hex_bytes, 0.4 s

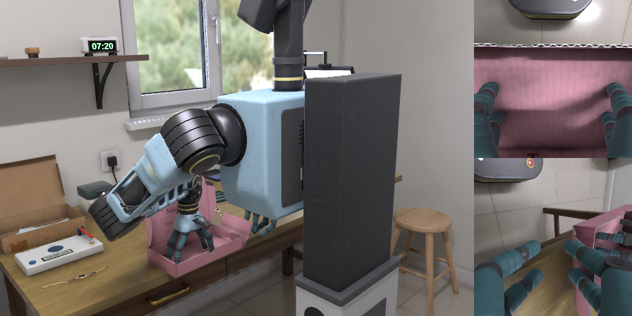R 41 549 1254, -52 75 -41, -60 -66 -46, 24, tips 19 -21 131, 19 20 132, -19 26 132, -19 -20 131. L -152 571 1133, 0 100 0, -73 0 -68, 112, tips 19 66 132, 19 -66 131, -19 -66 131, -19 66 131. Base. Camera 584, -1 25 97, 100 3 0

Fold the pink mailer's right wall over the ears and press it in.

6A39367CFA0B86776DBE18007E18028008238018007ED7F08007EB8017FC802802800800800187800800800800800800800800800800800800800800800
